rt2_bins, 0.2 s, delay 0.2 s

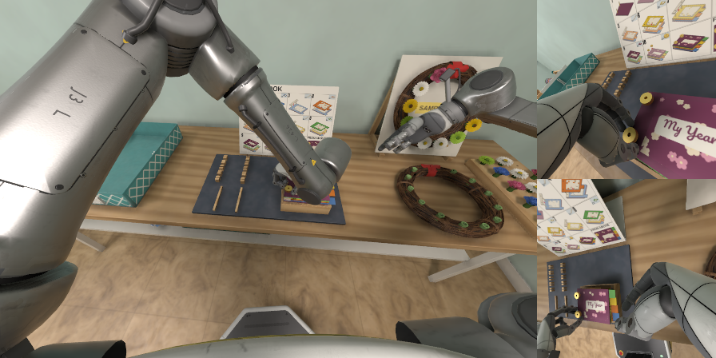R 544 -375 236, -38 86 -35, 57 -8 -82, 5, tips 16 35 135, 17 66 135, 7 47 80, -11 44 71. L 509 -92 102, 0 0 -100, -75 -66 0, 27, tips 15 -29 134, 25 -72 135, 7 -72 135, -11 -43 71. Base. Head -3 48. Camera 133 -8 570, 67 -3 -75, -5 -100 0

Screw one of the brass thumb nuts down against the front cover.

0 128 128 128 128 128 128 242 128 128 128 128 128 128 128 128 128 128 128 128 128 128 128 128 128 123 216 127 131 128 128 131 128 128 131 128 128 128 128 128 128 128 128 128
